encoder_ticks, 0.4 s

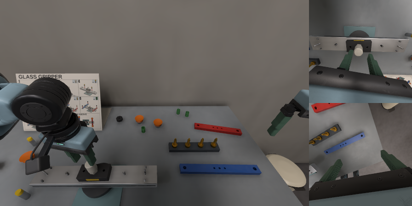R joints 144 74 -102 116 -75 102 -126, 402 -384 264, 0 1 -100, -21 -98 -1, 110. L joints 130 52 -99 129 101 -86 -115, 377 203 185, -1 -1 -100, 19 98 -1, 41. Torso joints 431. Base. Camera 187 -1 535, 79 0 -61, 0 -100 0
3692,2895,887,3367,1198,3204,620,110,3530,2640,921,3519,3193,1064,740,41,431,0,0,2048

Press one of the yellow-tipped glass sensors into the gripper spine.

3691,2895,887,3367,1197,3203,619,110,3559,2739,905,3546,3197,1043,1091,38,431,0,0,2048
